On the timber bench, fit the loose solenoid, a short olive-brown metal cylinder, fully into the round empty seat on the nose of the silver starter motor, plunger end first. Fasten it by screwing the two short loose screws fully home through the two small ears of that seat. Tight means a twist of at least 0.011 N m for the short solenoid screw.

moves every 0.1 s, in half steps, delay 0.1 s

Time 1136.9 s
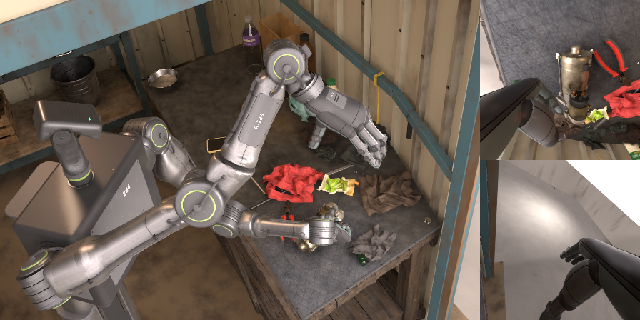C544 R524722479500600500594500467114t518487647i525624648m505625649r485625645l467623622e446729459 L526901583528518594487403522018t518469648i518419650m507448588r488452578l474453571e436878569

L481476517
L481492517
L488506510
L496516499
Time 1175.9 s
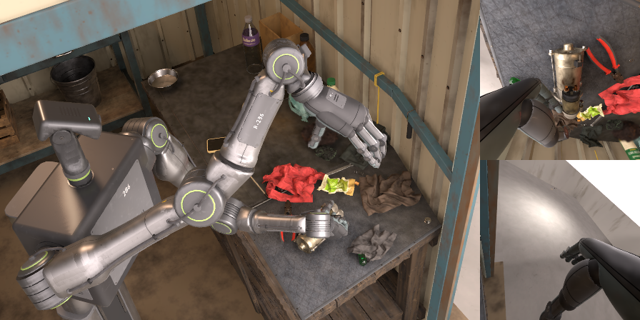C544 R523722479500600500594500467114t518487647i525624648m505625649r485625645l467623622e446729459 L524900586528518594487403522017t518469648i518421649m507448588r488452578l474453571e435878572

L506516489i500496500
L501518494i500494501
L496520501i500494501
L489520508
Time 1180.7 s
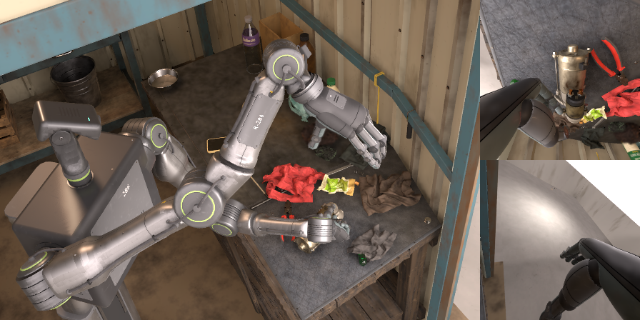C544 R524722478500600500594500467114t518487647i525624648m505625649r485625645l467623622e446729459 L525903584528518594487403522016t518469648i518423648m507448588r488452578l474453571e435878570

L486518514i499496501
L486512510
L494510501i500502499
L501506492
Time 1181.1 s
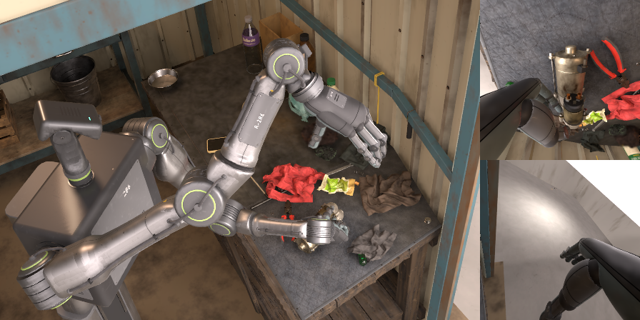C544 R523722479500600500594500467114t518487647i525624648m505625649r485625645l467623622e446729459 L524906587528518594487403522019t518469648i518417650m507448588r488452578l474453571e433879571

L511494483
L515478480i500501500
L515464484
L508456489
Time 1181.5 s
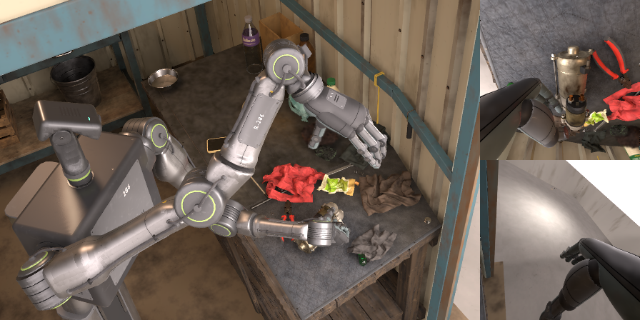C544 R524722479500600500594500467114t518487647i525624648m505625649r485625645l467623622e446729459 L526905584528518594487403522018t518469648i518419649m507448588r488452578l474453571e436878569

L496456501
L486460510
L481476517
L481492519
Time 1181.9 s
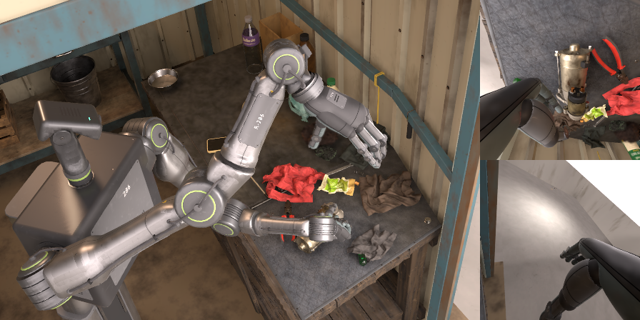C544 R523722479500600500594500467114t518487647i525624648m505625649r485625645l467623622e446729459 L526899584528518594487403522018t518469648i518419649m507448588r488452578l474453571e436878571

L486508510
L496516501
L503518490
L506516487
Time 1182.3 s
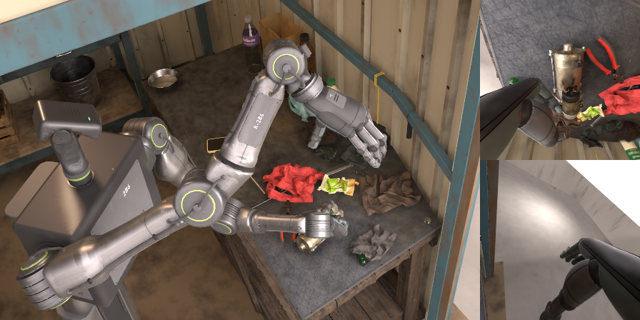C544 R523722479500600500594500467114t518487647i525624648m505625649r485625645l467623622e446729459 L524900586528518594487403522017t518469648i518421649m507448588r488452578l474453571e435878572

L506514489i499496501
L503516494
L497518504i499493501
L491520509i499493501
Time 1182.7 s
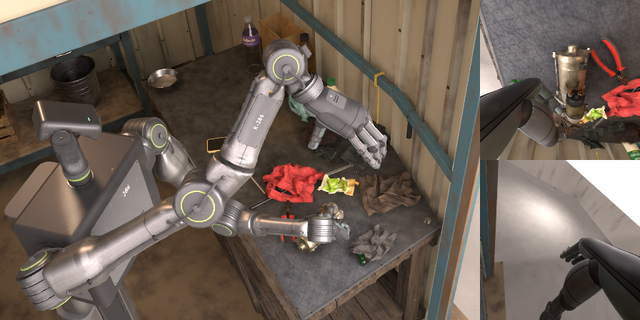C544 R524722478500600500594500467114t518487647i525624648m505625649r485625645l467623622e446729459 L525903584528518594487403522016t518469648i518422649m507448588r488452578l474453571e435878570

L488518512i499497500
L486514510
L493510503i500502500
L501506494
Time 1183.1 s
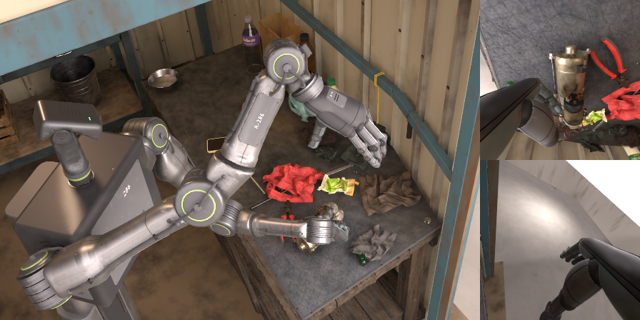C544 R523722479500600500594500467114t518487647i525624648m505625649r485625645l467623622e446729459 L524906586528518594487403522019t518469648i517417649m507448588r488452578l474453571e433879571

L511492483
L515478478
L515464482
L508456489
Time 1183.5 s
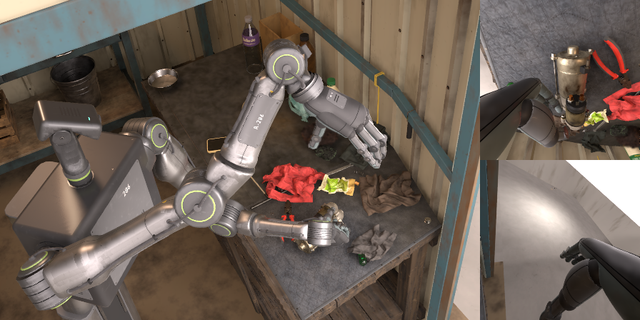C544 R524722479500600500594500467114t518487647i525624648m505625649r485625645l467623622e446729459 L526905584528518594487403522018t518469648i518419649m507448588r488452578l474453571e436878569

L496456501
L486460512
L481476517
L481492519
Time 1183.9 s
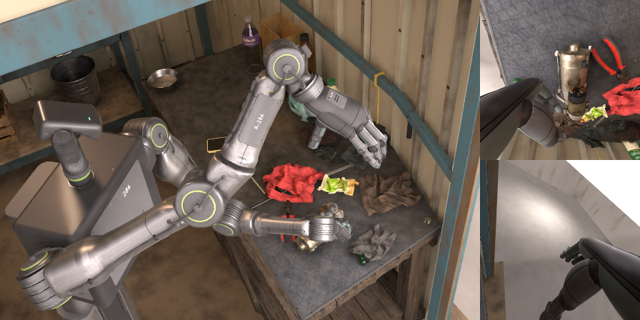C544 R523722479500600500594500467114t518487647i525624648m505625649r485625645l467623622e446729459 L526899584528518594487403522018t518469648i518419649m507448588r488452578l474453571e436878571

L486508510
L494516501
L501516494
L503512492
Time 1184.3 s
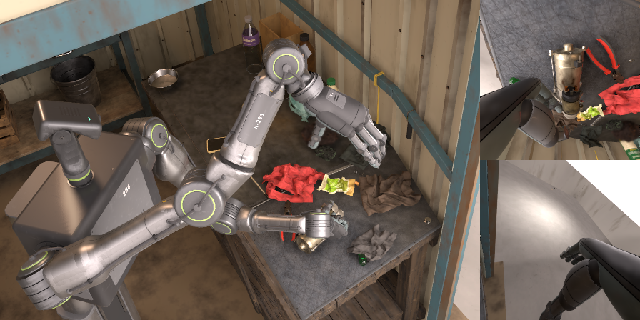C544 R523722479500600500594500467114t518487647i525624648m505625649r485625645l467623622e446729459 L524900586528518594487403522017t518469648i518421649m507448588r488452578l474453571e435878572

L503510492
L503510494i499495501
L503510496i499494501
L500510500i499492501
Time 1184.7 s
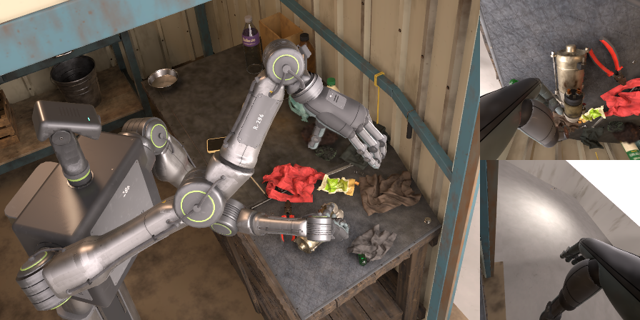C544 R523722479500600500594500467114t518487647i525624648m505625649r485625645l467623622e446729459 L524902585528518594487403522015t518469648i519426648m507448588r488452578l474453571e435878571

L500510500i498489502
L498510502i498487502
Li497485503
Li497483503
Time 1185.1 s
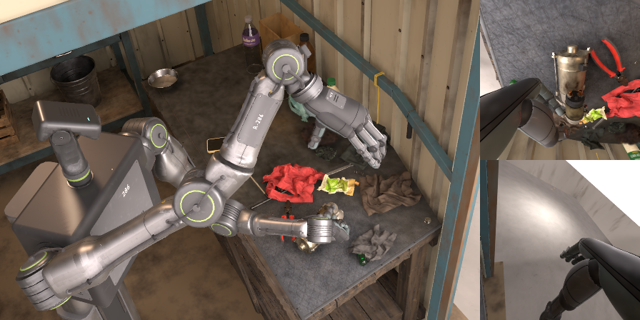C544 R523722478500600500594500467114t518487647i525624648m505625649r485625645l467623622e446729459 L525903585528518594487403522013t518469648i519428647m507448588r488452578l474453571e435878570

Li497481504
Li497479504
Li497477504
Li496475503
Li496474503
Li496472503
Li496471503
Li496469503
L499504504i496468502
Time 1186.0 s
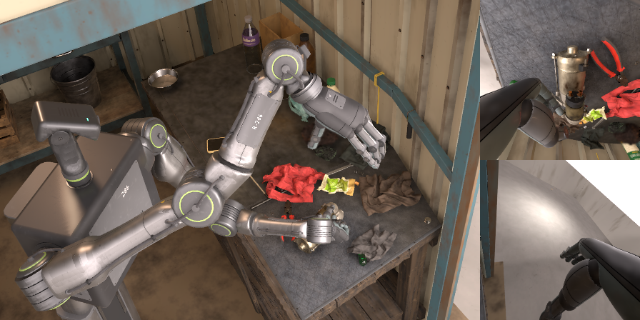C544 R523722478500600500594500467114t518487647i525624648m505625649r485625645l467623622e446729459 L524903585528517594487403522014t518469648i519427648m507448588r488452578l474453571e435878570

L498496500i496467502
L499486496i496466502
L497478491i496468501
L494460489502506498500i501512500
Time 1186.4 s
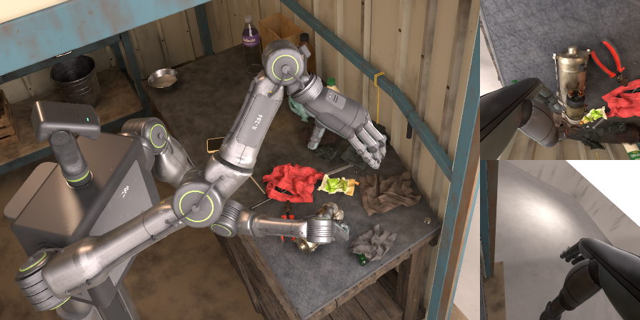C544 R524722479500600500594500467114t518487647i525624648m505625649r485625645l467623622e446729459 L525902584528518594488403522030t518469648i515395650m507448588r488452578l474453571e435878570

L486452486502516498500i503524499
L477454492502526498500i503523499
R491498495 L476458500504536499500i501512499
L474466510504542499500
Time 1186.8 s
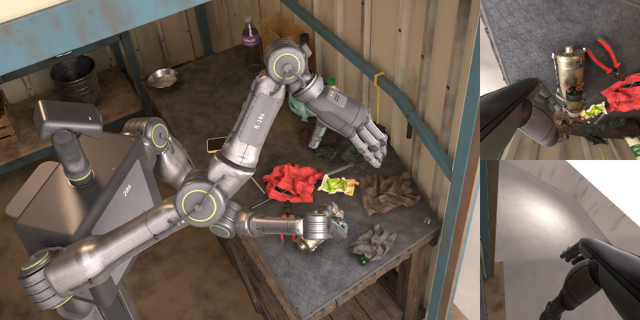C544 R523722479500600500594500467114t518487647i525624648m505625649r485625645l467623622e446729459 L523895582537517591489403523019t518469648i518416649m507448588r488452578l474453571e430880571

L476470514506546499500
L473474518506546499500
L470478522506546499500i500501500
L470484524504546499500
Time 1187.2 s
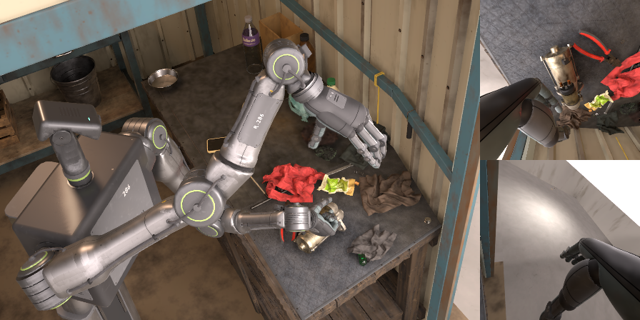C544 R524722479500600500594500467114t518487647i525624648m505625649r485625645l467623622e446728459 L520890584559515579495403523018t518469648i518418649m507448588r488452578l474453571e418884577

L469490528504546499500
L469494532504548499500
L467496533504548499500
L466496535504548499500
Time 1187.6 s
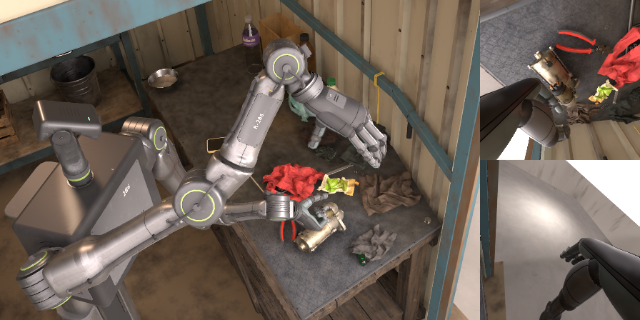C544 R523722479500600500594500467114t518487647i525624648m505625649r485625645l467623622e446729459 L517889588578513561500402521018t518469648i518419650m507448588r488452578l474453571e406885592

L468496536505546497500
L468500536505546497500
L471502534504548499500
L471510534504548499500
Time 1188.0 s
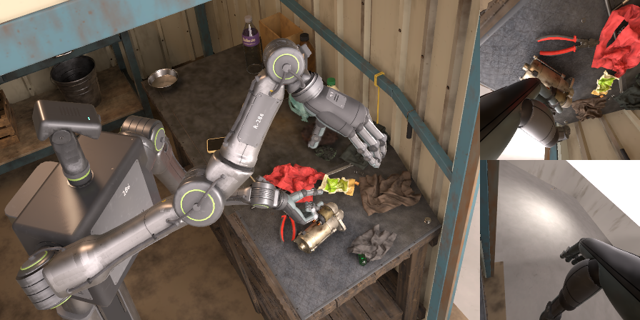C544 R523722479500600500594500467114t518487647i525624648m505625649r485625645l467623622e446729459 L512889593591511539504402518018t518469648i518419650m507448588r488452578l474453571e395880611

L473518532504548499500
L475526533504548499500
L477532533504548499500
L479538529504544499500
